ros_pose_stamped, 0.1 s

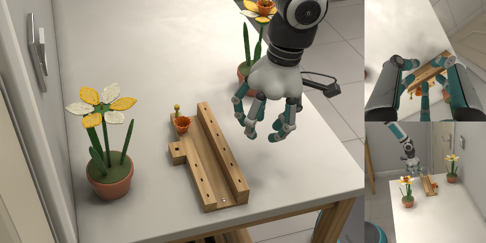R 624 -10 122, 15 5 -99, 99 -2 15, 49, tips 0 -33 146, 31 -10 147, 20 27 146, -19 26 147, -31 -10 147. Base. Camera 941 547 704, -20 -71 -68, -96 27 0
pose: {position: {x: 0.6239, y: -0.0104, z: 0.1216}, orientation: {x: 0.711, y: 0.699, z: 0.071, w: 0.037}}
gripper: {position: 0.0495}
thumb: {thumb_x: 0.0000, thumb_y: -0.0328, thumb_z: 0.1465}
index: {index_x: 0.0312, index_y: -0.0102, index_z: 0.1466}
middle: {middle_x: 0.0196, middle_y: 0.0265, middle_z: 0.1465}
ring: {ring_x: -0.0192, ring_y: 0.0262, ring_z: 0.1468}
little: {little_x: -0.0314, little_y: -0.0098, little_z: 0.1469}
base: {forward: 0.0000, left: 0.0000, turn_left: 0.000}

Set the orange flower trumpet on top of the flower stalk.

pose: {position: {x: 0.6238, y: -0.0110, z: 0.1217}, orientation: {x: 0.711, y: 0.699, z: 0.071, w: 0.037}}
gripper: {position: 0.0497}
thumb: {thumb_x: 0.0000, thumb_y: -0.0332, thumb_z: 0.1464}
index: {index_x: 0.0314, index_y: -0.0106, index_z: 0.1466}
middle: {middle_x: 0.0196, middle_y: 0.0267, middle_z: 0.1464}
ring: {ring_x: -0.0196, ring_y: 0.0261, ring_z: 0.1468}
little: {little_x: -0.0315, little_y: -0.0097, little_z: 0.1468}
base: {forward: 0.0200, left: -0.0216, turn_left: 0.000}
